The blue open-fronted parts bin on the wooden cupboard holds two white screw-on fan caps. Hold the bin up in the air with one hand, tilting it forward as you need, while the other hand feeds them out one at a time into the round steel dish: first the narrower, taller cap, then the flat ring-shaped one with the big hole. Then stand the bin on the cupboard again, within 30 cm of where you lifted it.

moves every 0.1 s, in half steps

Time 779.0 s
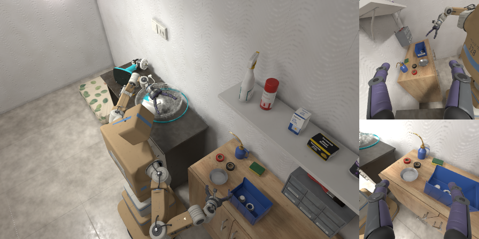C549 R539865432536551578592496461126t500426646i500574647e459842367 L462822566565525428424529442126t500575646i500426647e383847627

R497496500 L497498500
R497494500 L496494499
R497484500e496474499 L496484499e501488498
R497470500e492452497 L496472499e501474498
R496458499e492442497 L497460500e501462498
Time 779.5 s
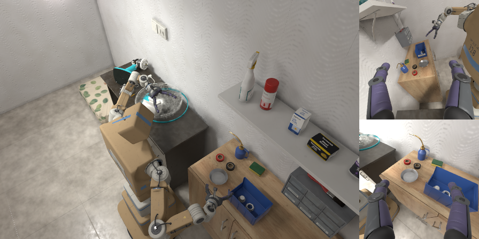C549 R539861432536552578592496461126t500426646i500574647e458837367 L462818566565525428424529442126t500575646i500426647e383844627

R496448499e494440498 L497450500e503454500
R498450499e497446498 L497450500e504454498
R498454499e498450499 L497454500e504456498
R497454500e498448499 L497454500e501458498
R497456500e498450499 L497456500e498458499
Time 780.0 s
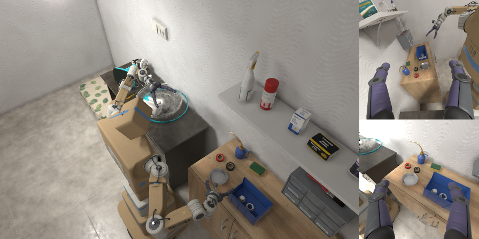C549 R539848432536552578592496461126t500426646i500574647e457822367 L462805566565525428424529442126t500575646i500426647e384832626

R497456500e498452499 L496456499e498460499
R497456500e498454499 L496458499e501460498
R497458500e498454499 L497460500e501462498
R498462499e498454499 L497462500e498464499
R498460499e498456499 L497460500e500464497
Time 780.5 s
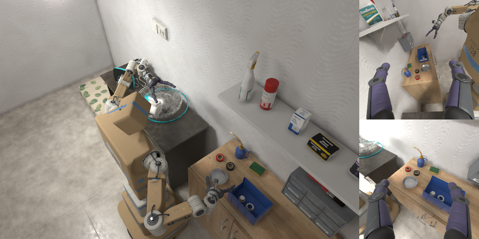C549 R539839432536552578592496461126t500426646i500574647e457809367 L462796566565525428424529442126t500575646i500426647e384821626

R497456500e498454499 L497458500e501460498
R497456500e498452499 L497458500e500460500
R496464499e498458499 L497464500e498466499
R497462500e498456499 L497462500e498464499
R497460500e498454499 L496462499e500464500
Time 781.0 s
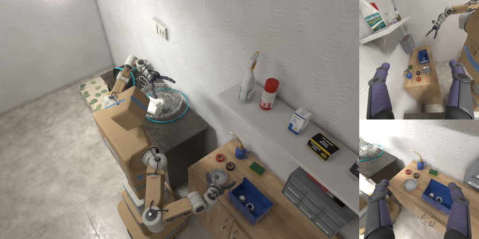C549 R539828432536552578592496461126t500426646i500574647e456797366 L462785566565525428424529442126t500575646i500426647e383811626

R497468500e498456499 L496470499e498470499
R497482500e498468499 L497484500e497484498
Re500484500
hold
L496496499
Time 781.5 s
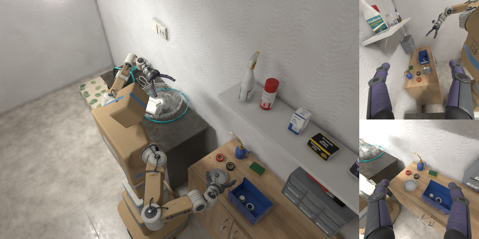C549 R539825432536552578592496461126t500426646i500574647e456790366 L462782566565525428424529442126t500575646i500426647e383807626

hold
Rt500501500i500499500 Lt500499500i500501500
R500502500497498498500t500512500i500488500 Lt500488500i500512500
R504510498492496494500 Lt500488500i500512500
R512520496484494491500t500510499i500490499 Lt500490500i500511500
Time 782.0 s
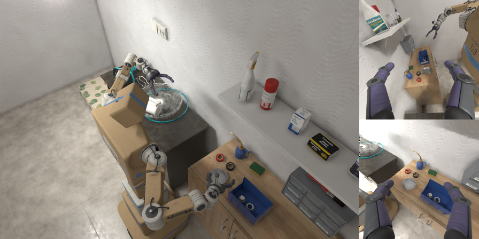C549 R540827432536554576592492463109t500437646i500562647e457790367 L462782566565525428424529442109t500563646i500437647e383807626

R518526496479492488500t500507499i500490499 Lt500493500i500511500
R521532495476490485500t500506500i500489500 Lt500494500i500511500
R523536492473488486500t500505500i500488500 Lt500495500i500511500
R526534491472486485500t500506500i500488500 Lt500494500i500511500
R526534494472484485500t500507500i500488500 Lt500493500i500511500
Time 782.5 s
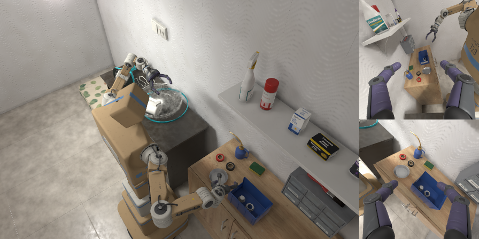C549 R547837429535566566594473478083t500447646i500546647e466786368 L462782566565525428424529442084t500554647i500453647e383807626

R526532494470484486500t500508500i500488500 Lt500492500i500511500
R526534494470484486500t500508500i500495500 Lt500492500i500510500
R527534492472484488500t500508500i500495500 Lt500492500i500505500
R525534493471484489500t500508500i500496500 Lt500492500i500504500
R525536493471482489500t500509500 Lt500493500
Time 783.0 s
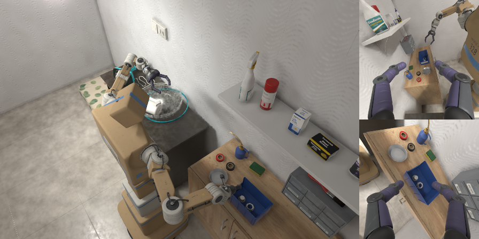C549 R555847427533578553591460502060t500459646i500536647e478784371 L462782566565525428424529442060t500541647i500464647e383807626

R526540494471482489500t500505500 Lt500498499i500506499
R526544494470480491500t500501500 Lt500489498i500519496
R526546494471480492500t500503500i500494499 Lt500496499i500506499
R526552494473480493500t500501500i500499500 Lt500498501i500495501
R526558494473480493500t500505499i500495499 Lt500502501
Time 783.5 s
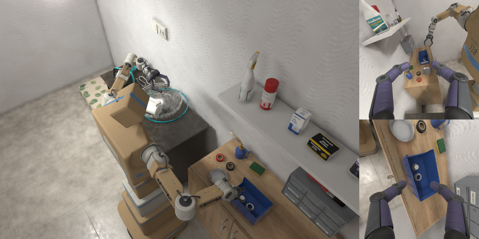C549 R563862425531587538585457530051t500464646i500532646e491787376 L462782566565525428424529442048t500534646i500470646e383807626

R525562493472480495500t500501500i500503500
R523564495473480496500 Li500497500
R521560495476482495500
R518552496481484496500t500499500
R512540496484488498500
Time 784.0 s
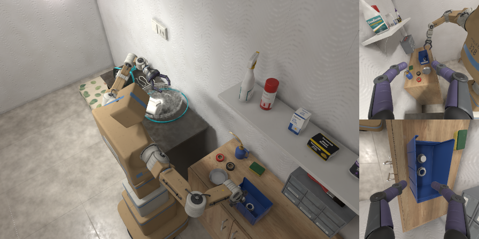C549 R569878423528593525577463552053t500465646i500534646e502796382 L462782566565525428424529442053t500535646i500466647e383807626

R507530497487492498500
R503516500
R500504500
R498498499498500499500
hold
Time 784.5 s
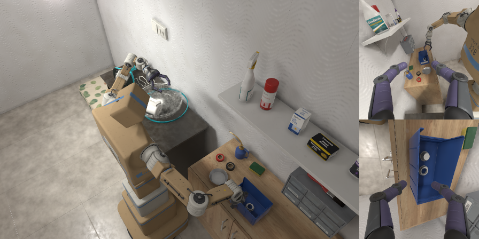C549 R570882423528594521575465556053t500465646i500535646e505799385 L462782566565525428424529442053t500535646i500466647e383807626

hold
hold
R496494502
R494492501 L493496500
L492496501
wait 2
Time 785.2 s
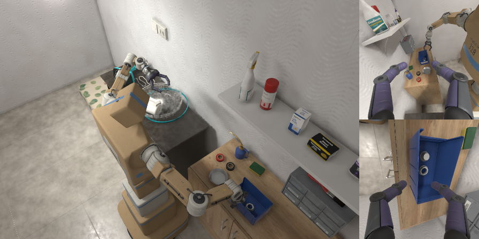C549 R570881423528594521575465556053t500465646i500535646e504799384 L462782566565525428424529442053t500535646i500466647e382807626

R497496500
Rt500503500i500497500
R504514505t500505500i500496500
R509536511i500496500
R512564514t500505500i500496500
R512586511t500505500i500496500
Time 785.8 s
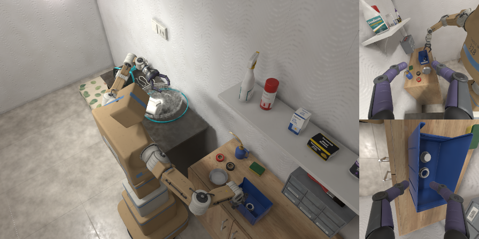C549 R573892425528594521575465556043t500471646i500530646e507803387 L462782566565525428424529442053t500535646i500466647e383807626

R505596506t500505500i500496500
R499592502t500505500i500496500
R496570499t500505500i500496500
R496550499t500505500i500496500
R496526499t500505500i500496500
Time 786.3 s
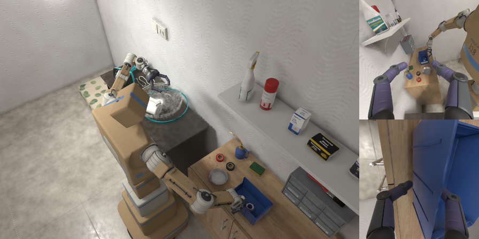C549 R573911425528594521575465556030t500478646i500525646e510814394 L462782566565525428424529442053t500535646i500466647e382807626

Rt500505500i500496500
Rt500505500i500496500
Rt500505500i500496500
Rt500504500i500496500
Rt500504500i500496500
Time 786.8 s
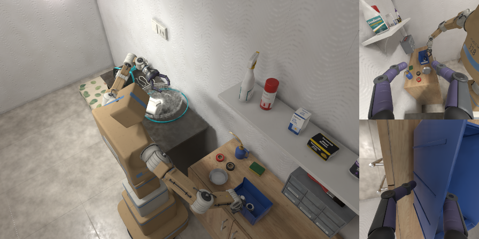C549 R573912425528594521575465556015t500486646i500518646e510815394 L462782566565525428424529442053t500535646i500466647e382807626

Rt500504500i500496500
Rt500504500i500496500
Rt500504500i500496500
Rt500504500i500496500
Rt500505500i500496500
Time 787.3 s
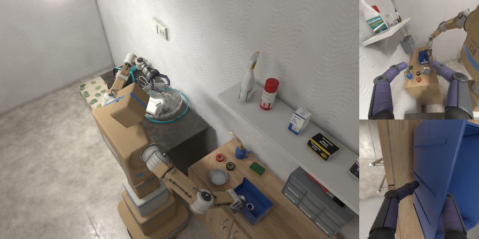C549 R573912425528594521575465556004t500492646i500513646e510815394 L462782566565525428424529442053t500535646i500466647e383807626

Rt500499500i500496500
Rt500501499i500501500
R499480502t500510495i500488495 L498508499504500498500
R497460500t500521489i500474485 L501520498510500497500
R493436503t500528482i500462474 L504536498516500494500
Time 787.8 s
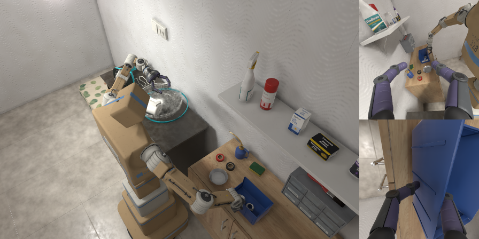C549 R573909425528594521575465556000t500495645i500510646e510813393 L462784566565526429424531443053t500535646i500466647e382807626

R485420511500498500500t500526483 L507550497520500492500
R460426528501494498500 L509560494525502493500
R432456547503490500500t500523486i500462473 L511564495527502492500
R417480559503488500500 L513568495530502492500
R415492565503488500500 L513570495530502492500
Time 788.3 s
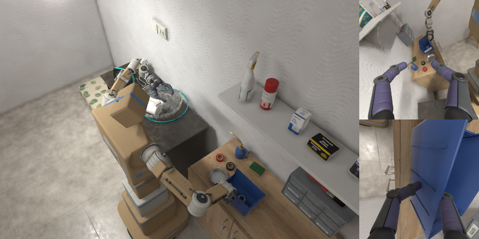C549 R559896436526594523571465561000t500498643i500511646e506804386 L467802565566539436426550455053t500535646i500466647e382811625

R416494566500488500500 L513566495532502493500
R415494567500488500500 L513568495532504493500
R417494571503488500500t500521487i500461472 L515568493532506493500
R421496574503488500500e516518519 L513568492531506495500e511500498
R426496577503488500500 L513566495531504495500
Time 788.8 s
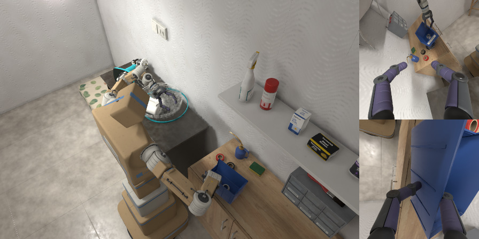C549 R539896453524594525565466568000t500498643i500511646e507806388 L471820563566551444428564473053t500535646i500466647e386813624

R432492579501488498500 L512566496531506495500
R432494582500488500500 L511568495530506496500
R437494585501488498500 L511568495527506497500
R441494590503488500500t500520488i500461471 L512570494527506497500
R445494591503488500500 L511570495526506499500
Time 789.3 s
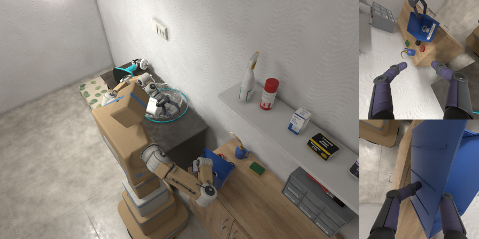C549 R521896477520594528556465575000t500498643i500511646e516818404 L476841562565562456430571497053t500535646i500466647e391818622

R451494593501488498500e539528611 L511568495523508499500
R453494597501488498500e541506622 L509568494523508499500
R460492601501488498500e537488627 L508568496523506499500
R461492600500488500500e527476627 L508570496521506498500
R466492596500488500500e516468619 L508568496520506499500
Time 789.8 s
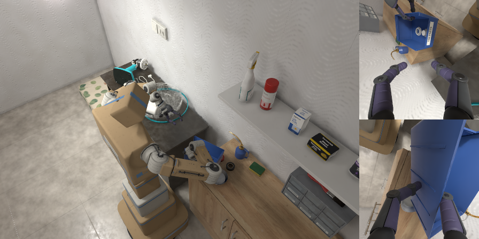C549 R511895504517594530548466581000t500498643i500511646e525820436 L479860561562570465431570516053t500535646i500466647e395827617

R471492597501488498500e503476610 L509566494520508499500
R472492598501488498500e491492599 L509562494517506500500
R473492594503490500500t500519489i500460470e483498586 L506556495514506500500
R478492575503492500500 L503542495513504499500
R485494553503494500500 L501528496510502500500
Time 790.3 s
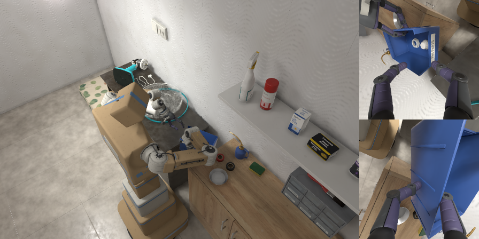C549 R505895527514594531540466585000t500498643i500510646e523816461 L481876560560574471432567530053t500535646i500466647e397834612

R491494530 L500516497
L500502497503500500500
hold
L500496497
R498494496504498498500
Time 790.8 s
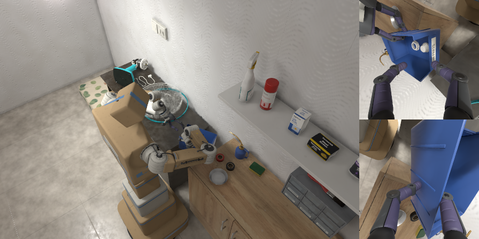C549 R504895530514594531540466585000t500498643i500510646e522817464 L481877560560575472432566532053t500535646i500466647e397835612

hold
R498496499i500460469
hold
hold
hold
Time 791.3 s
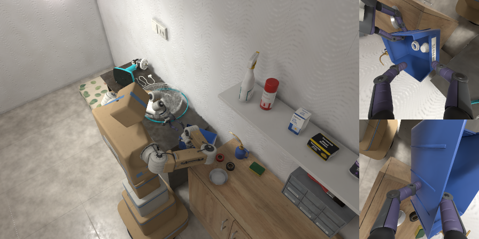C549 R504895530514594532539465585000t500498643i500510646e522817464 L481877560560575472432566531053t500535646i500466647e397835612

L500496497
R501496496t500518490i500459468 L501496496
L501496496
hold
hold
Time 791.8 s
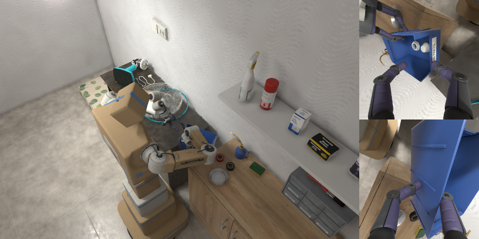C549 R504895530514594532539465585000t500498643i500510646e522817463 L482877560560575472432566531053t500535646i500466647e398835611

R492488497507502493500 L503514495t500496500i500504500
R489482495512502486500 L510532493t500495500i500505500
R487480494514500483500 L513552492t500495500i500505500
R486482495515500486500 L510566493t500495500i500505500
L506568495t500495500i500505500
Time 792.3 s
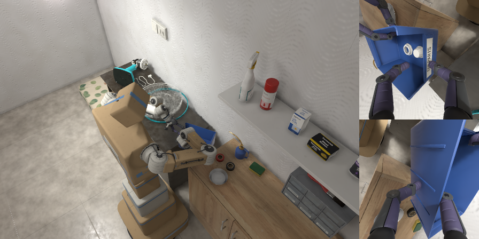C549 R502892529523588541535453581000t500498644i500510646e522818463 L485889559560575472432566532040t500528646i500472647e397841607

R497492498 L502562497t500495500i500505500
R498494499501500498500 L498548499t500495500i500505500
L497534498t500495500i500505500
Rt500518491i500459467 L496516499t500495500i500505500
Lt500495500i500505500
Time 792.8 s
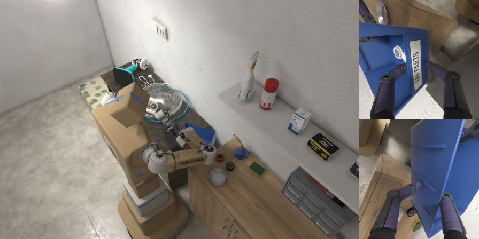C549 R502892529524588541535453581000t500498644i500510646e522818464 L485899559560575472432566532026t500521646i500478647e393846604

L498498499t500495500i500505500
Lt500495500i500505500
Lt500495500i500505500
Lt500495500i500505500
Lt500499500i500505500
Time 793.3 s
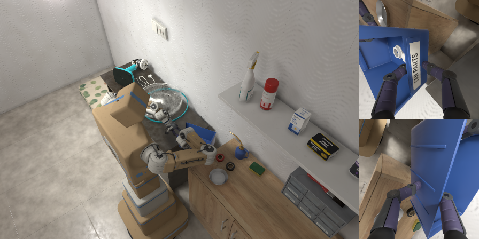C549 R502892529524588541535453581000t500497644i500510646e522818464 L485899559560575472432566531011t500513647i500486647e393847604

Li500505500
Li500505500
Ri500459466 Li500505500
Li500505500
Lt500494498i500507497
R498496499t500513493i500466476 Lt500482492i500522488
Rt500505498i500487494 Lt500473485i500534476
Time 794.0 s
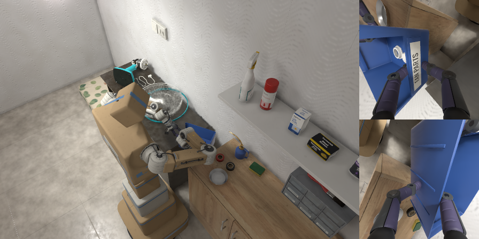C549 R502892529524588541535453581000t500497644i500510646e522818464 L485899559560575472432566532001t500511645i500494646e393847604

R498496496t500499500i500501500 Lt500472483i500537472
Rt500497500i500503500 Lt500473484i500538472
R498494496500500500500t500495500i500504499 L500496497498500499500t500475485
R498476496t500478501i500516499e508472506 Lt500475486
R497454493502500501500t500470501i500526499e515444506 L498494499
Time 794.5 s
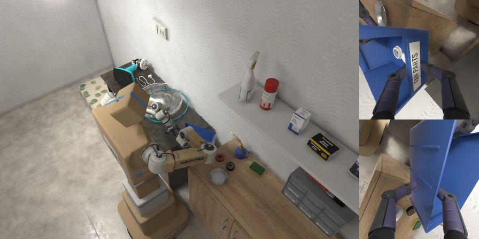C549 R502890529524588541535453581013t500488645i500517646e522815464 L485900558559576472431565531000t500510644i500494646e394847604

R495430489504502505500t500476501i500518500e514414505
R497416490501504508500e512392504
R497422508497512515500i500501500e504402512
R498440528491520523500e492424519
R496466547486528530500e483452534
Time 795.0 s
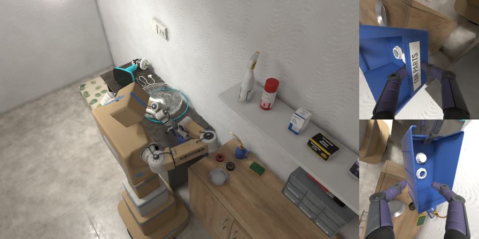C549 R502871531516591537550460577054t500464646i500535646e524792467 L485900558559576472431565531000t500510644i500494646e394846604

R496488554485530531500
R496498558484530533500
R497502557485528531500
R497504557485530531500
R497510552486528530500
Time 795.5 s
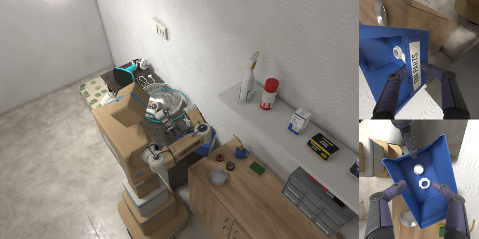C549 R501872547496598521577490563054t500464646i500535646e517792480 L485900559559576472431565531000t500510644i500494646e394847604

R498536538489522522500
R501562523494514513500
R501562508
R500544500
R499522494
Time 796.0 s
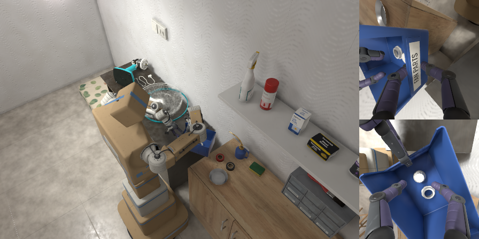C549 R500886552488598517583500556054t500464646i500535646e510800488 L485900559559576472431565531000t500510644i500494646e394847604

hold
R500498497
R500498497
R500502497
R500522497
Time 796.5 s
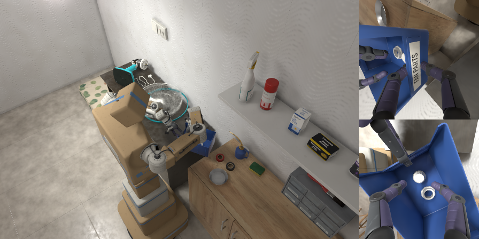C549 R501887552489598517583499556054t500464646i500535646e510802488 L485900559559576472431565531000t500510644i500494646e394847604

R500544500499500502500
R499562502
R498566499
R497554498 Li500538471
R500536497
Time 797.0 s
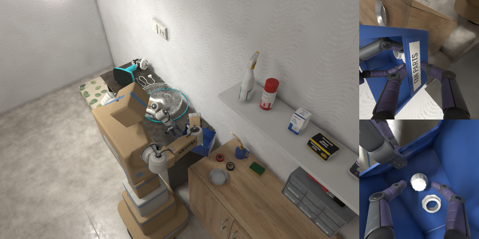C549 R501903552488598516583501556054t500464646i500535646e506811491 L485900559559576472431565531000t500510644i500494646e394847604

R500518497
hold
hold
R498496496502500501500
hold
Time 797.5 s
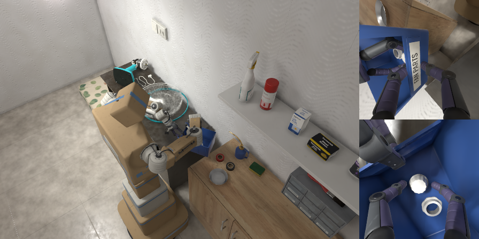C549 R501904552488598517583501556054t500464646i500535646e505813491 L485900559559576472431565531000t500510644i500494646e394847604

hold
hold
hold
R499496494
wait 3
Rt500505500i500495500
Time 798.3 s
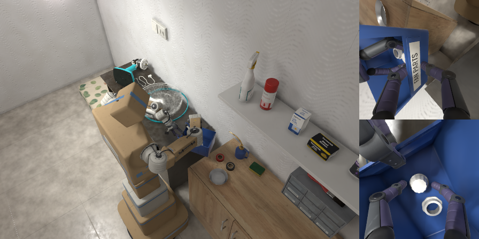C549 R501904552488598517583501556054t500465646i500535646e505813491 L485900559559576472431565531000t500510644i500494646e394847604

Lt500476487i500539470
Rt500505500i500495500
Rt500505500i500495500
Rt500504500i500495500
Rt500504500i500495500
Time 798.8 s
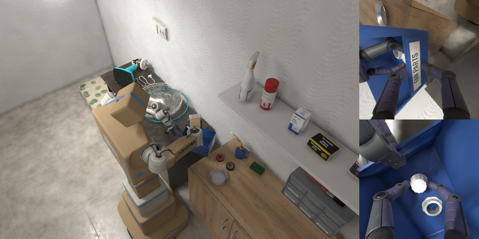C549 R501904552488598517583501556038t500473646i500527646e505813491 L485900559559576472431565531000t500510644i500494646e394847604

Rt500504500i500495500
Rt500504500i500495500
Rt500499500i500499500
R498494496t500504499i500494498
R498476496t500508497i500488496
R498454496t500512497i500484495
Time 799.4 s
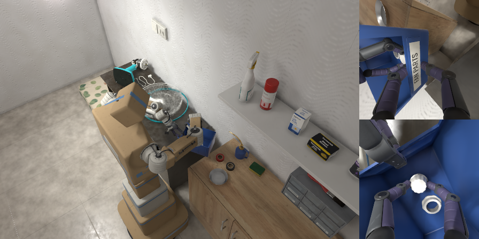C549 R501901552488598517583501557031t500475645i500523646e506812491 L485900559559576472431565531000t500510644i500494646e394847604

R498428496
R499408494
R499398494i500484495e514434498
R500394493
R509400480497502500500
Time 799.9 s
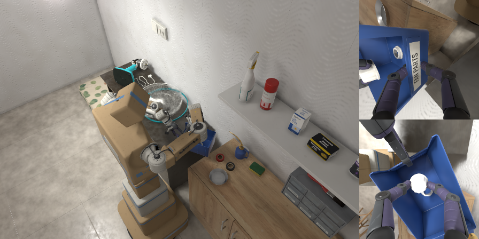C549 R501879552488598517583500556031t500476646i500523646e511797488 L485900559559576472431565531000t500510644i500494646e394846604

R524410463499504502500e523440467
R541440439500508500500e538452443
R555472416500510500500
R562492406499510502500
R563498408499510502500
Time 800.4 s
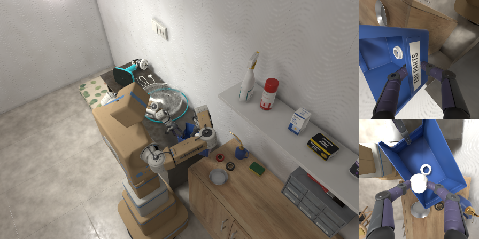C549 R514867533489598518587500550031t500476646i500523646e522789470 L485900559559576472431565531000t500510644i500494646e394847604

R561498411500510500500e529486418
R559498410498510499500e522482420
R558498411497510500500e518490420
R560502412499510502500
R560516412500510500500
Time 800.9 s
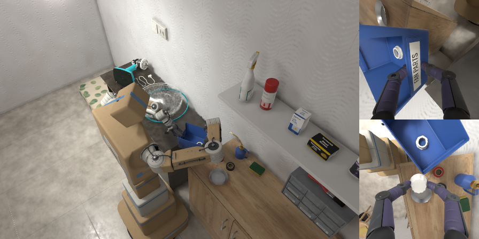C549 R531867510491598519591500541031t500476646i500523646e528787447 L485900558559576472431565531000t500510644i500494646e394847604

R556530417500508500500
R547554430498508499500
R538574443498506499500
R525588461498504499500
R516596474501504498500
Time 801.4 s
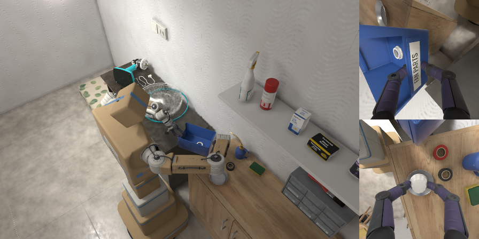C549 R542886495492598519593501536031t500476646i500523646e529796434 L485900558559576472431565531000t500510644i500494646e394847604

R510596483
R507594483501502498500
R505574489 Lt500476488i500539469
R500552493
R498524499
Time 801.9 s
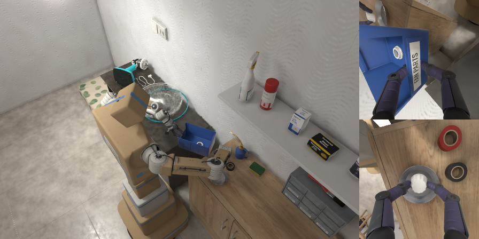C549 R544907491492598519594500535031t500476646i500523646e528809436 L485900558559576472431565531000t500510645i500494646e394847604

R497506500
hold
hold
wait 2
R496496502
R495496504
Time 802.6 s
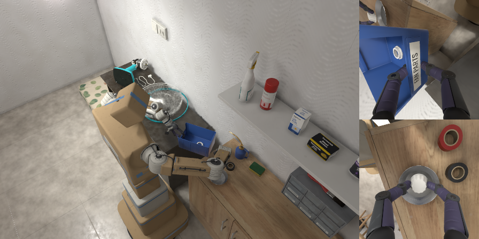C549 R544907492493598520594500535031t500476646i500523646e528810436 L485900558559576472431565531000t500510645i500494646e394847604

hold
hold
hold
R498518503
R497538505
R497548505498502499500e494526530
